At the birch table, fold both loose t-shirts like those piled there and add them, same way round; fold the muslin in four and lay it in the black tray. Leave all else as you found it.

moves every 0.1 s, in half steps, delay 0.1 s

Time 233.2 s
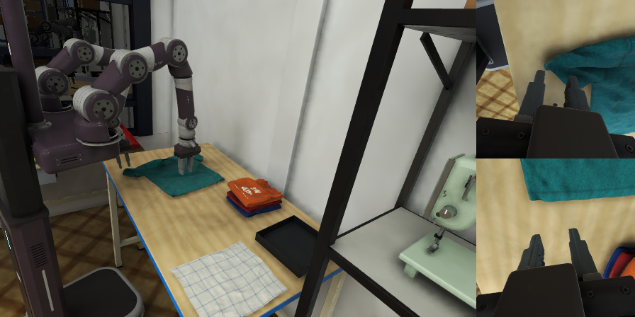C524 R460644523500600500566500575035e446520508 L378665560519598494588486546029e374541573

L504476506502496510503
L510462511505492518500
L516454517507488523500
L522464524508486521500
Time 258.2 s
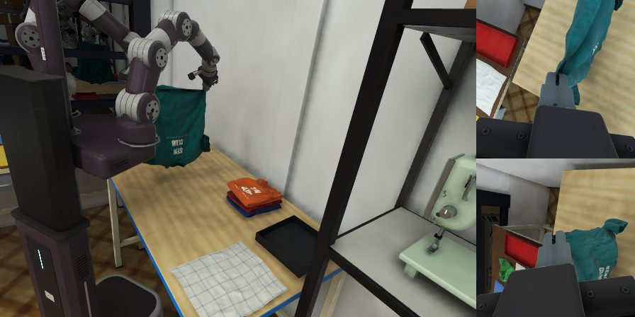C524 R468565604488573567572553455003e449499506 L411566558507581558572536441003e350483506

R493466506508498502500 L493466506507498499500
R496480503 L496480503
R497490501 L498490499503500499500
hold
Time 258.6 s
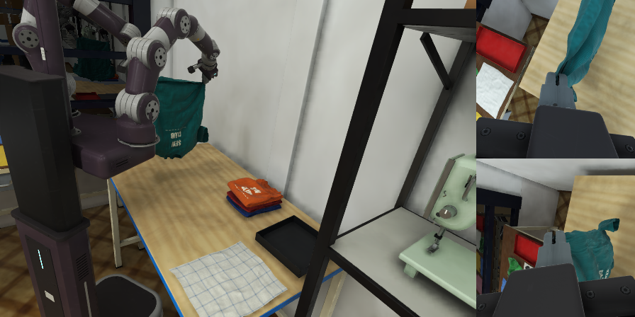C524 R467558606487569571572556459003e448497504 L410558559508578562573538443003e346483505

hold
hold
hold
R499498497
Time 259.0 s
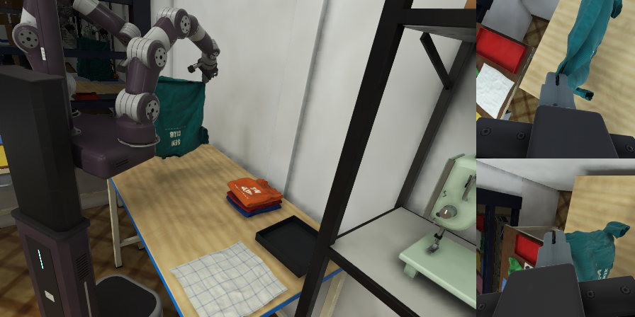C524 R466558606487569571572556459003e448497505 L410558559508578562573538443003e346483504

R500498496 L499500497
hold
L499498497
hold
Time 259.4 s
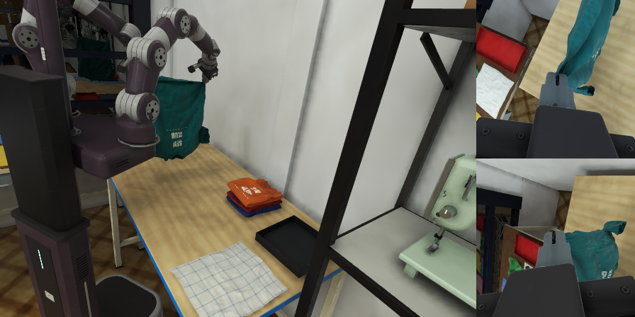C524 R467558606487569571572556459003e448497504 L410558559508578562573538443003e346483505

hold
hold
hold
hold
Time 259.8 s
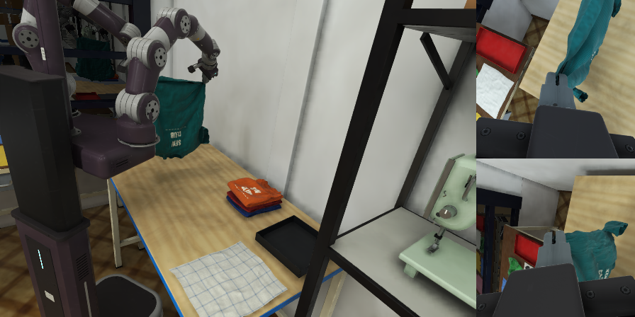C524 R467558606487569571572556459003e448497504 L410558559508578562573538443003e346483505

hold
hold
hold
hold
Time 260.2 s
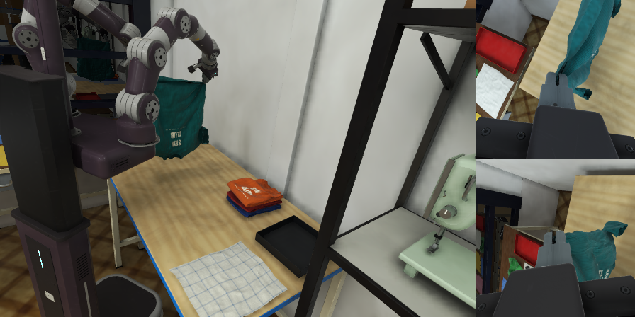C524 R467558606487569571572556459003e448497504 L410558559508578562573538443003e346483505

hold
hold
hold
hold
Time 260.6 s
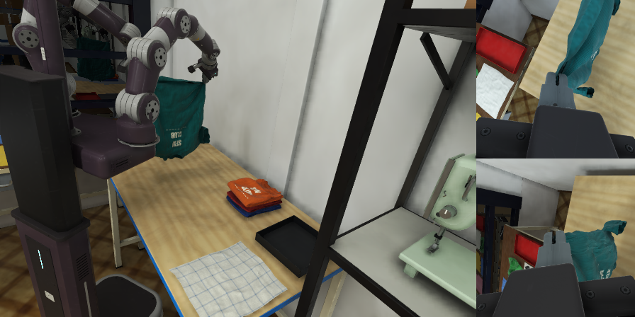C524 R467558606487569571572556459003e448497504 L410558559508578562573538443003e346483505

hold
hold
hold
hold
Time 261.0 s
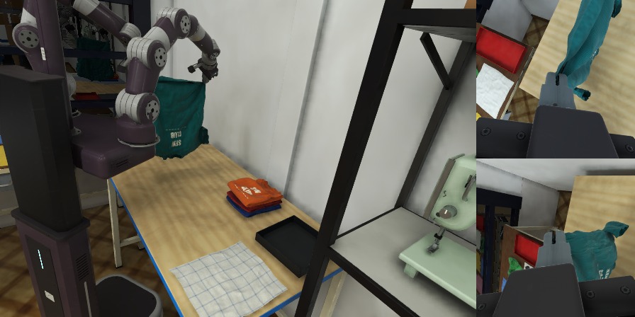C524 R467558606487569571572556459003e448497504 L410558559508578562573538443003e346483505

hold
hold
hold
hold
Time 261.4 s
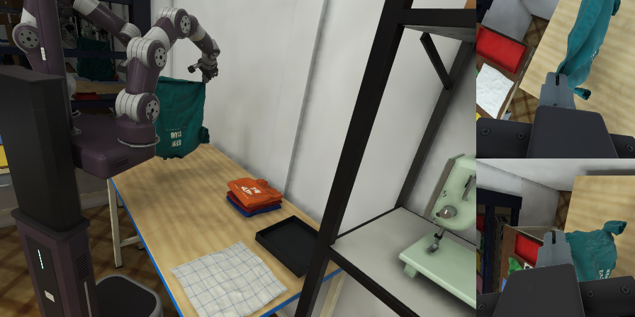C524 R467558606487569571572556459003e448497504 L410558559508578562573538443003e346483505

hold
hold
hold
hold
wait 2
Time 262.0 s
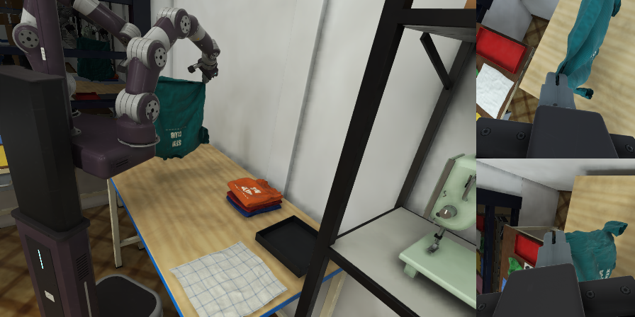C524 R467558606487569571572556459003e448497504 L410558559508578562573538443003e346483505

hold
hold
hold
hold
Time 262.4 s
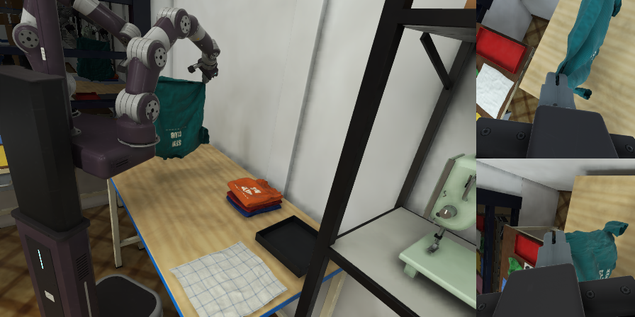C524 R467558606487569571572556459003e448497504 L410558559508578562573538443003e346483505

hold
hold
R494498504e497512501 L494498504e495512497
R489498510503498499500 L487498509e488512497
R479498521 L477498520e486502496
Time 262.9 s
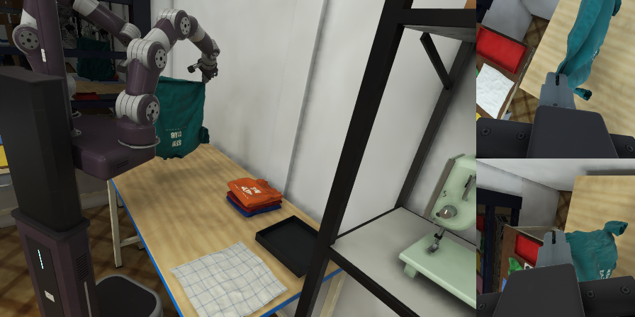C524 R466558607486569571572556459003e448498505 L409558560508578562573538443003e345483504

R468498534 L469498532503498499500
R461502541503500499500 L461502541
R456504546504500500500 L456504546503500499500
R458504546 L456506546
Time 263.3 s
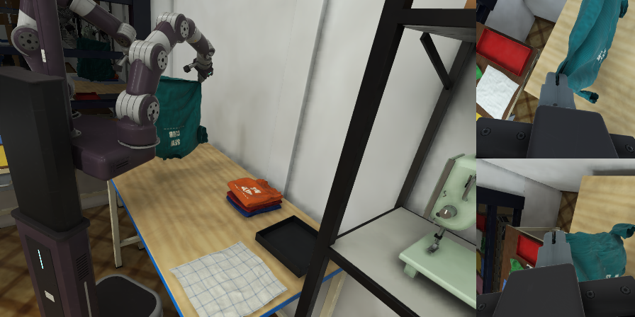C524 R459559615486568572573556460003e446501509 L402559568508578563574537444002e343484503

R460506543504498500500 L457508544503500499500
R463510540 L461508539
R465510536 L463512536503498499500
R467512533504500500500 L467514533
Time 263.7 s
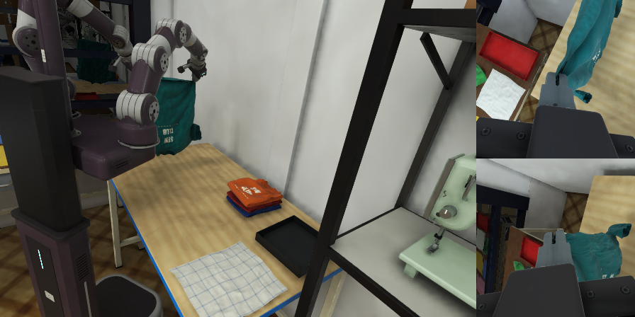C524 R451561625486567573573557462003e444505516 L394561578510577563574537444002e342483502

R470514530 L469516532
R472522527 L471522528500500500500
R473530525502498501500 L473530525498502504500
R475542524501498503500 L475540524496500505500
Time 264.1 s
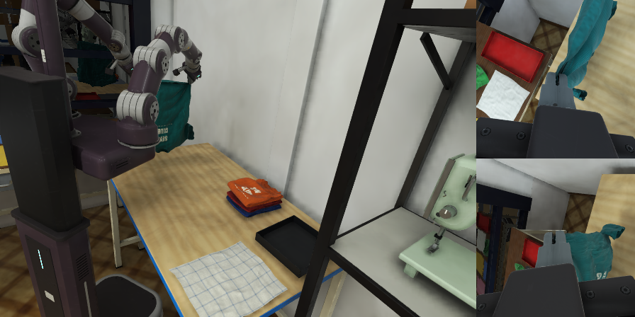C524 R444566632486566574573557463003e441510522 L387566586510577563574537444002e344484503

R480552519499500502500 L480550519496500505500
R488554507499500502500 L488554507495502506500
R498550495497502501500 L498552495493502506500
R512546479496502500500 L509552480493500506500
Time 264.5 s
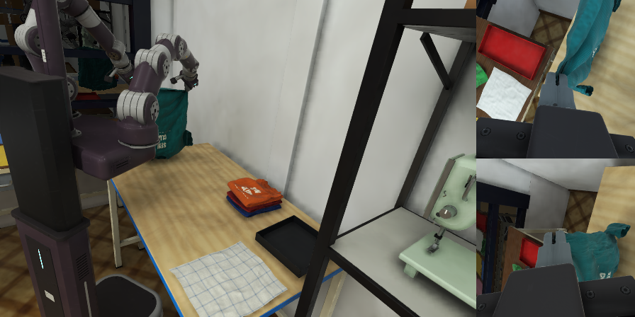C524 R440578636485567573572558462003e440518528 L384577589507580559572537441003e349485510

R520544467495502502500 L519550469493500506500
R522534468495502502500 L525548466493502506500
R518528475 L525548470493502506500
R518522482496500500500 L527546475494502504500
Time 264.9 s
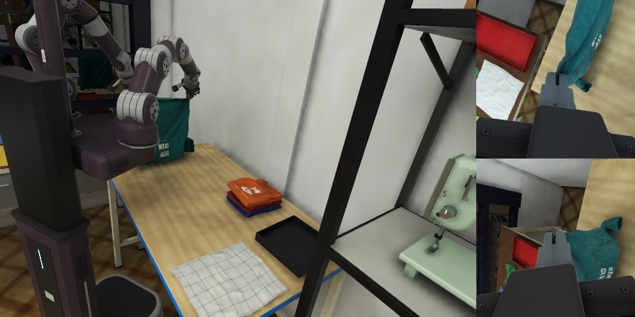C524 R444586631486569571571557459003e441519527 L388589584503584555570537439003e354489515

R519518487 L530546479494500504500
R520514492498502499500 L534544481492500503500
R522512495498502499500 L536542484492502503500
R521508499 L535534488494502504500
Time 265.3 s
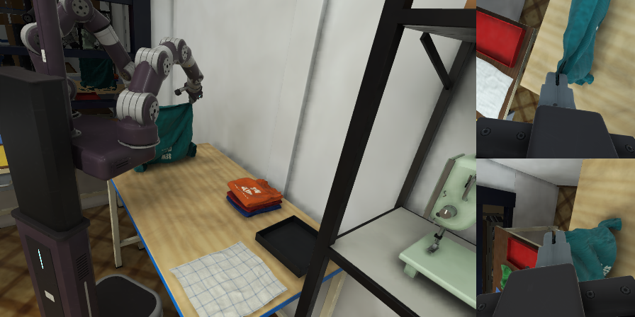C524 R448591629486571569571556457003e444520527 L395599580500586550568536437003e362494520

R515502501498500499500 L528528491496502503500
R509498500 L519518493497502501500
R504498500 L510510494
L504502495
